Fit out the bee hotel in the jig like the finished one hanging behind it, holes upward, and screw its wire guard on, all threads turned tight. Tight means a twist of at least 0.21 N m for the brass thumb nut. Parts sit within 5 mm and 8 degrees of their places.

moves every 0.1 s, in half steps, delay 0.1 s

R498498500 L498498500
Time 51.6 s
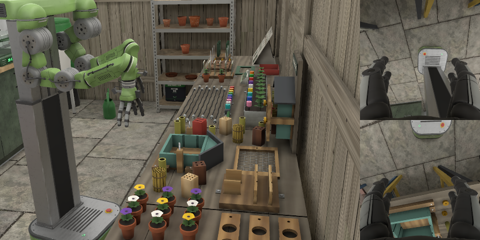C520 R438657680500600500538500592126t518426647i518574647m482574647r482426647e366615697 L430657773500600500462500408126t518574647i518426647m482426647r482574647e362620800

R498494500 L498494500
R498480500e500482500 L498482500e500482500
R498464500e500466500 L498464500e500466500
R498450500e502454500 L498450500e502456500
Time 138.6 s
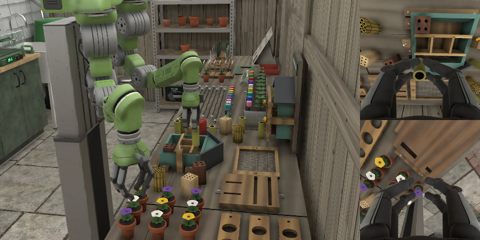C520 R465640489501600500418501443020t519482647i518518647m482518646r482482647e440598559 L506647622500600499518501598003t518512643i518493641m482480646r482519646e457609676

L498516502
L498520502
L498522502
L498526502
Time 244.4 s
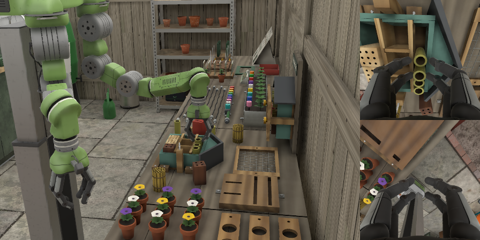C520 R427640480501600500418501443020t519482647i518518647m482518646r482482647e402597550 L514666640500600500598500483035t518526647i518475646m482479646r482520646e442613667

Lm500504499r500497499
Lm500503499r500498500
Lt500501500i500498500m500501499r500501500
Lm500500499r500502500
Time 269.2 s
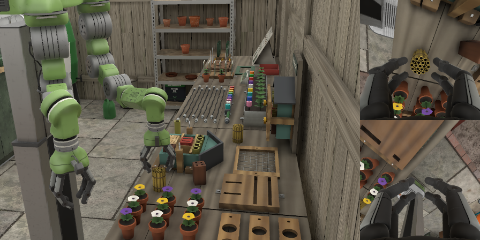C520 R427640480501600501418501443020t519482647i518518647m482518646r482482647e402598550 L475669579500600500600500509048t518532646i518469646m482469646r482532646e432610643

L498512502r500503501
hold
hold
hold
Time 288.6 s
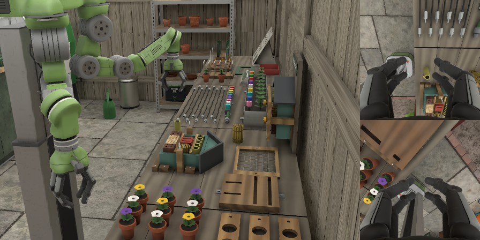C520 R427640480501600501418501443020t519482647i518518647m482518646r482482647e402596551 L483640746500600499598500481056t518536646i518464646m482464646r482536646e428600698

L465498589
L474498564
L484498540
L491500518
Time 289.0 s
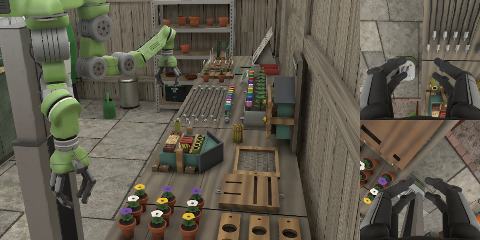C520 R427640481501600500418501443020t519482647i518518647m482518646r482482647e402596550 L477640760500600499598500481056t518536646i518464646m482464646r482536646e429599705

L495498505
hold
hold
hold
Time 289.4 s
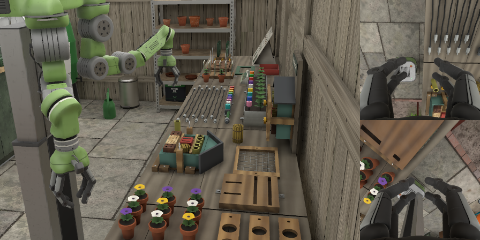C520 R427640480501600500418501443020t519482647i518518647m482518646r482482647e402596551 L477640761500600500598500481056t518536646i518464646m482464646r482536646e429599705

hold
L498500500
L498500498
L498500498
hold
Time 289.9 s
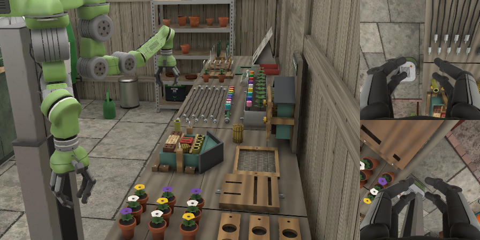C520 R427640481501600500418501443020t519482647i518518647m482518646r482482647e402596551 L477640761500600500598500481056t518536646i518464646m482464646r482536646e429599705

hold
B501503500
B505511500
B510523500
B515535500
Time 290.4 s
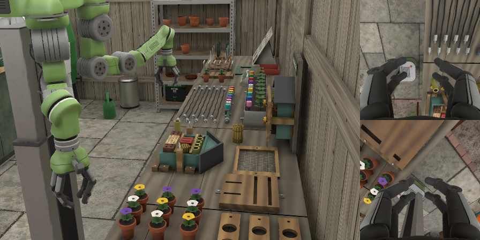C520 R429640483501600501418502443020t519482647i518518647m482518646r482482647e405596555 L479639763500600501598500481056t518536646i518464646m482464646r482536646e432599709

B519545500
L507510513498500500500 B523552500
B525556500
B525557499
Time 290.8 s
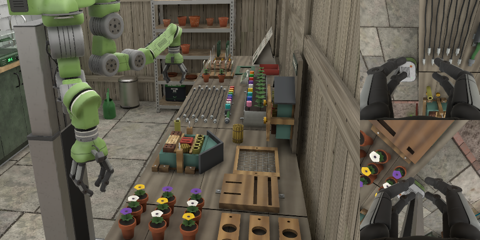C520 R441639502501600500418501443020t519482647i518518647m482518646r482482647e417596574 L490640782500600500598500481056t518536646i518464646m482464646r482536646e445599729

B524556499
L495494495 B522552500
B519545500
B516537500
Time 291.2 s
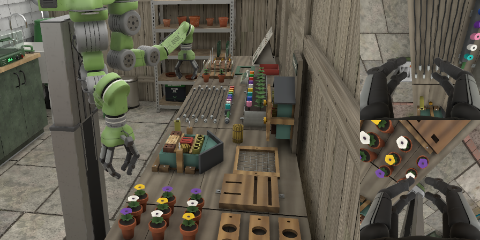C520 R455640523501600500418501443020t519482647i518518647m482518646r482482647e431596595 L505640803500600500598500481056t518536646i518464646m482464646r482536646e458599749

B511526500
B506514500
hold
hold
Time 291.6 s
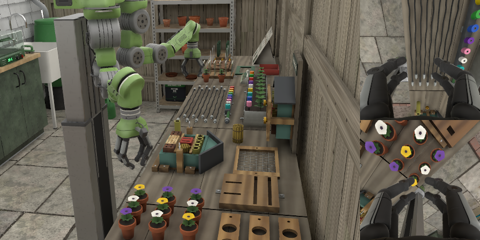C520 R461639532501600500418500443020t519482647i518518647m482518646r482482647e435596601 L511640813500600499598500481056t518536646i518464646m482464646r482536646e462599755

hold
hold
hold
hold
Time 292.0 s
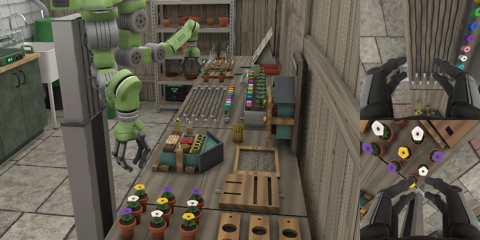C520 R459640530501600501418501443020t519482647i518518647m482518646r482482647e435596601 L510639811500600500598500481056t518536646i518464646m482464646r482536646e463599755

hold
hold
hold
hold
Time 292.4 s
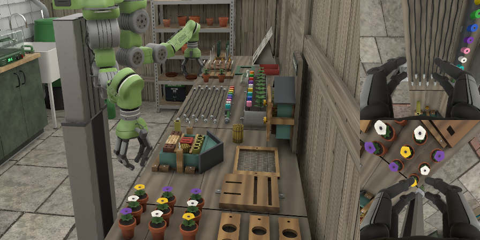C520 R460640532501600500418501443020t519482647i518518647m482518646r482482647e435596601 L511640812500600500598500481056t518536646i518464646m482464646r482536646e463599756

R508500509t500495500i500506500m500506500r500495500
R521498524t500489500i500511500m500511500r500489500
R542498545e509518525 Le500498500
R558498564
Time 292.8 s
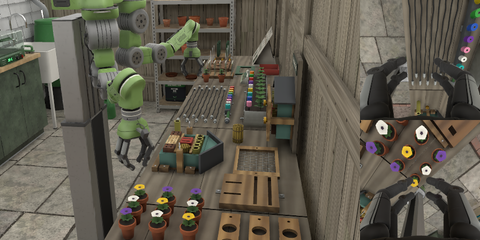C520 R463640534501600500418501443035t519474647i518525647m482525647r482475647e436598604 L510640811500600500598500481056t518536646i518464646m482464646r482536646e463599756

R568500574
R572498575
R573500577
R573498577
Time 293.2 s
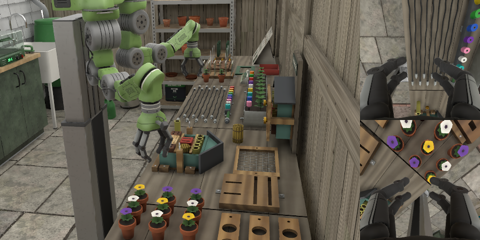C520 R479640550500600500418500443042t519471647i518529647m482529647r482471647e438600612 L511640812500600500598500481056t518536646i518464646m482464646r482536646e463599755

R575500577
R572500575
R573498577
R573498577
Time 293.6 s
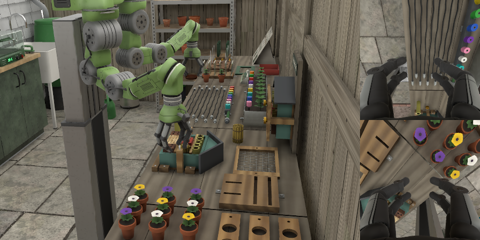C520 R495639567500600500418500443042t519471647i518529647m482529647r482471647e442601617 L510640812500600500598500481056t518536646i518464646m482464646r482536646e463599755

R567500580
R560500586
R547498593
R534498599
